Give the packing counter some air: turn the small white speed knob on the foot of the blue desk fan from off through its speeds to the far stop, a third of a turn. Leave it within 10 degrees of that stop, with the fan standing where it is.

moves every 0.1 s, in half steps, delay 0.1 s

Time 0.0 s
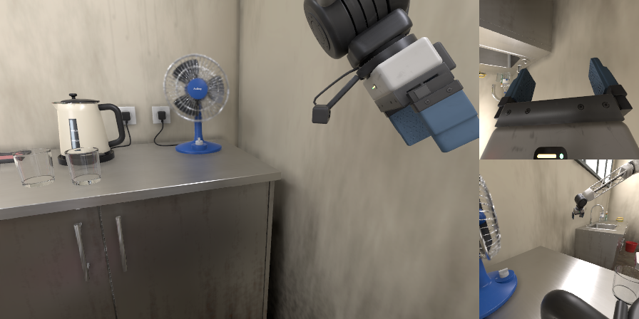C516 R560513321552580470533513594094e451404223

hold
R494500513
R487500534502500501500
R475502561508500501500
R464504587514498504500
R457502601521498507500
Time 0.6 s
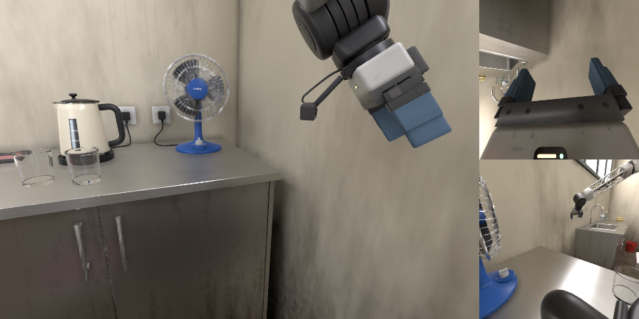C516 R555514333551582475532509594094e451405228

R458504606528496510500
R458506604535496511500
R457504601536494512500
R459504598536494514500
R462504595536494514500
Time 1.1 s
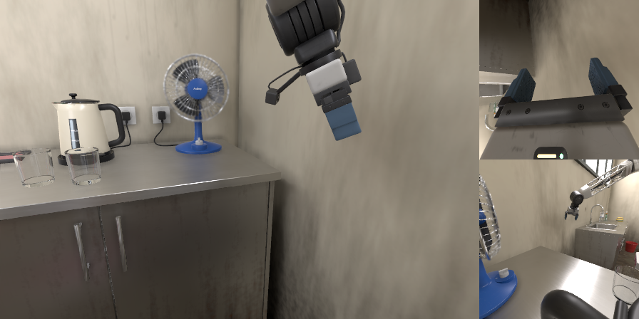C516 R545515358544590499529487595094e451407234

R461506592536494514500
R460504591537494514500
R460504596537496516500
R458504600535496515500
R455508602531496514500
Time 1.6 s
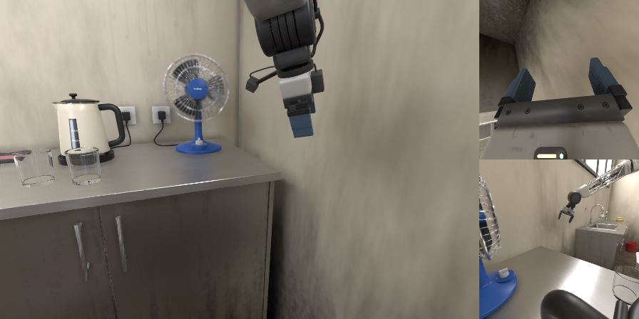C516 R534516383531591529529462588094e451410240

R454506604529496513500
R454508604523498512500
R454510604516498509460
R453512602510500511460
R452514599505500513460
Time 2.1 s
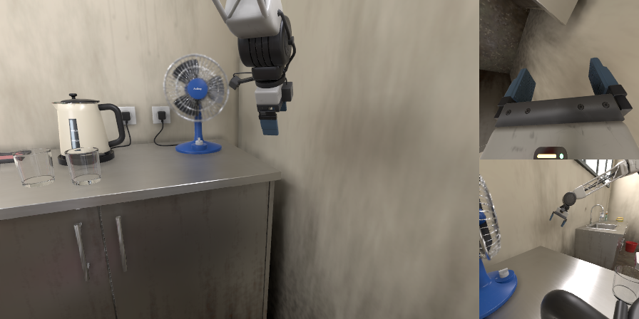C516 R522518410521586546532449580094e452416253

R452514599503500517500
R450516598501498522460
R448518597499496526471
R446520597496496529500
R445520596494496533500
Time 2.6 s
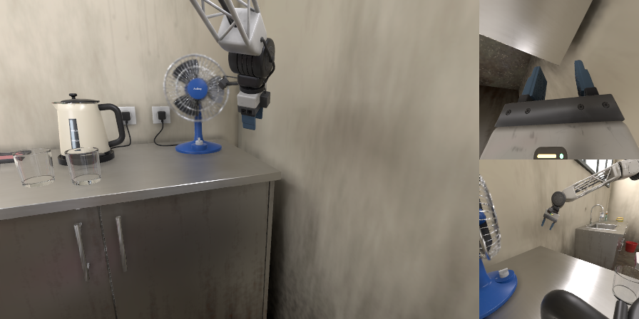C516 R508522436504588547540456580044e454426272

R445524594494496534500
R446524592493494536500
R445526589493494536500
R444528587492494538500
R442528586490496537500
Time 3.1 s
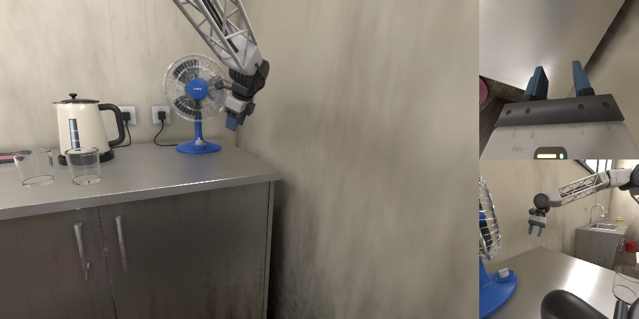C516 R493528460474588540548476585044e457445294

R442534586489496535500
R440538585491496531500e507622582
R445540576493496525500e503622573
R449538565494498519500
R460532550496500514500
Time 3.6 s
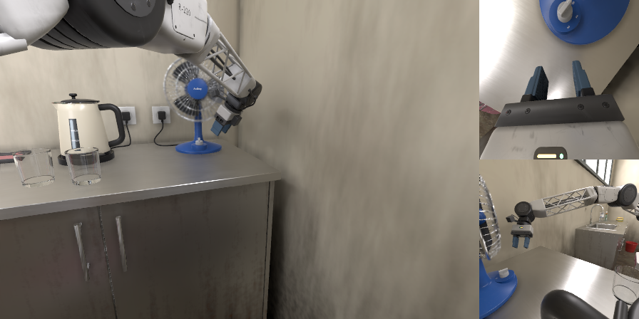C516 R478537482450581531548496588044e459473316

R470528537
R483514523501500503500
R491506509
hold
hold
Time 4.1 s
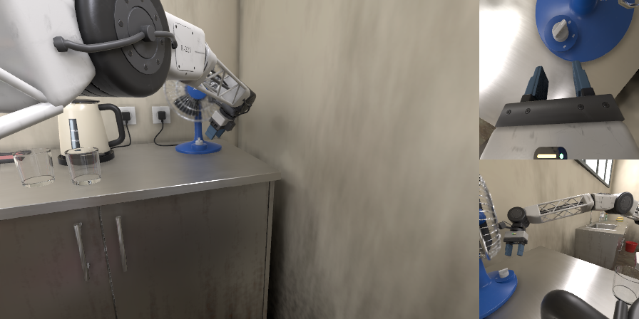C516 R472542488446579530548500588044e458485324

R500500500
R494504508502496505500
R486510518505490513500
R473518525508486521500
R464518532511482525500
R453518536511482525500
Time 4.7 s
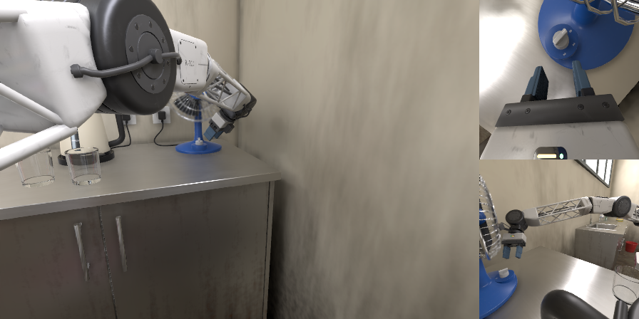C516 R469544492438573529543501590044e459492327

R447520536508484521500
R450516528507490514500
R461512520505494509500
R470506513
R479508508
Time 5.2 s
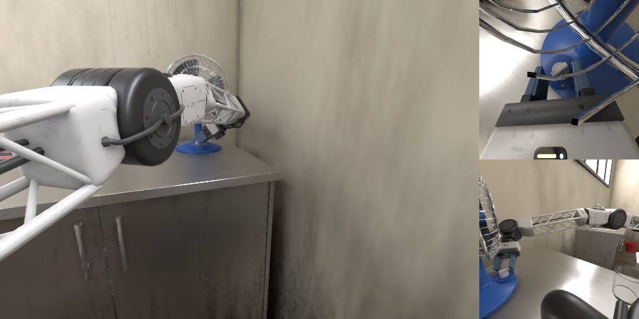C516 R457548499424560525532500595044e457510335

hold
R497500501
hold
hold
R500500500500500500474
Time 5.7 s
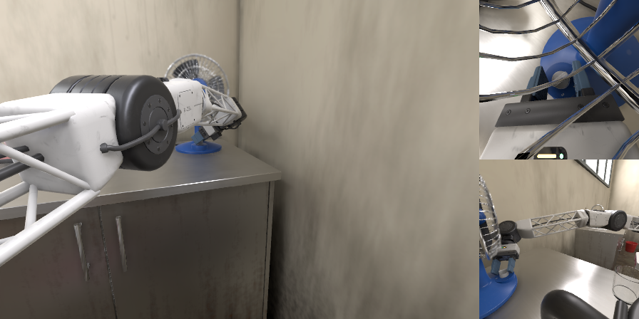C516 R454549500424560525531500595044e456511336

hold
hold
hold
hold
hold
R500500500500502500500
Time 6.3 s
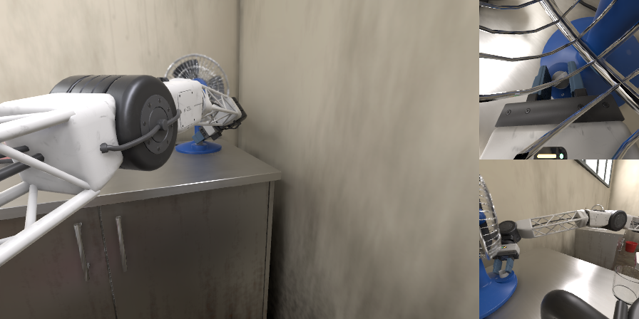C516 R454549500424560525531500595031e456511336

R500502500499508497500
R502502501498516495500
R501502503496526494500
R501502503495534491500
R501502503495538491500
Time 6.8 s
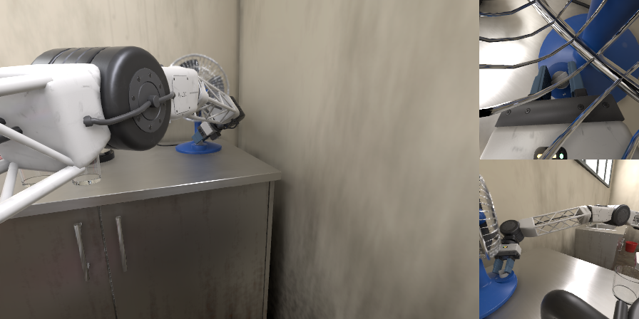C516 R455549501430562535544500590031e455503333

R501502503494540493500
R503502503496540494500
R501502503494538493500
R502502501495538496500
R502502501495540496500
